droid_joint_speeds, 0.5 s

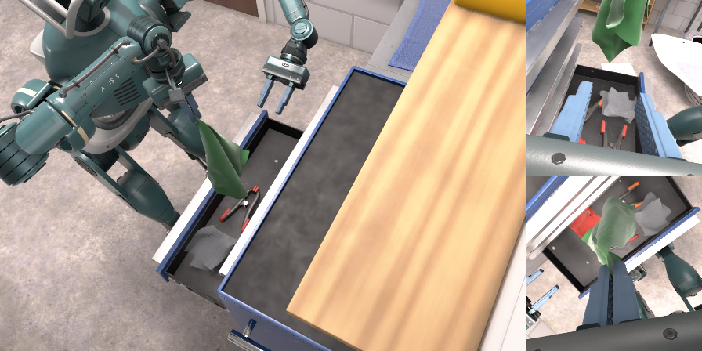R joints 138 31 -98 108 124 -92 102, 360 -85 595, 17 0 -99, -45 -89 -8, 2. L joints 67 70 -82 112 149 -46 -85, 398 129 390, 0 -94 -34, -100 0 -2, 43. Torso joints 358. Base. Camera 886 -516 1417, -34 38 -86, 86 49 -12

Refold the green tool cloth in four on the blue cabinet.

[-0.09, 0.03, 0.10, -0.05, -0.06, -0.10, -0.53, 1.00, -0.03, -0.02, 0.02, 0.08, 0.02, 0.09, 0.02, 0.61, 0.000, 0.000, 0.000, 0.000]
